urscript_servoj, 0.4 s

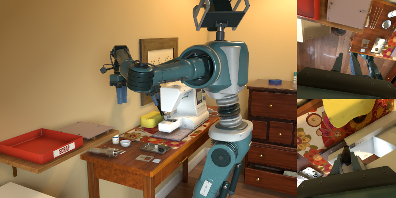R joints 88 34 -107 64 -83 92 -137, 513 -293 944, -30 -16 -94, -19 -95 23, 25. L joints 79 76 -66 123 95 -103 46, 356 329 1098, 0 0 -100, -1 -100 0, 23. Torso joints 472. Base. Camera -393 1389 1382, 49 -85 -21, -87 -50 -2
servoj([1.5284, 0.5892, -1.8753, 1.1257, -1.4516, 1.6070, -2.3875]) # right
rq_move(196) # right
servoj([1.3782, 1.3337, -1.1462, 2.1430, 1.6598, -1.7938, 0.8032]) # left
rq_move(201) # left
set_torso([0.472])
set_base([0.000, 0.000, 0.0000])

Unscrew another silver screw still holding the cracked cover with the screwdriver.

servoj([1.5300, 0.5898, -1.8625, 1.1284, -1.4573, 1.6185, -2.8492]) # right
rq_move(254) # right
servoj([1.3793, 1.3343, -1.1451, 2.1426, 1.6613, -1.7949, 0.8026]) # left
